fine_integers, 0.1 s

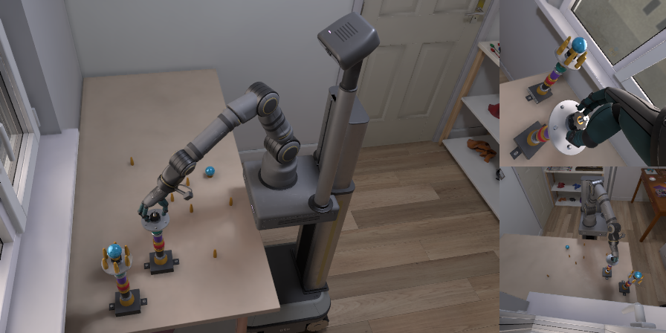R 518 206 275, -2 -1 -100, 98 19 -2, 38, tips 13 14 104, 20 65 105, 5 65 106. Base. Camera 467 1190 1453, -17 -69 -70, -98 19 5
51777,20559,27499,-19933,-24147,305,3840,1257,1404,10396,2011,6510,10531,487,6498,10552,0,0,0

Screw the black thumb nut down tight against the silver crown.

51991,20488,27664,-12899,-28585,157,3883,1267,1385,10397,2008,6517,10528,482,6565,10546,-3,-1,-1
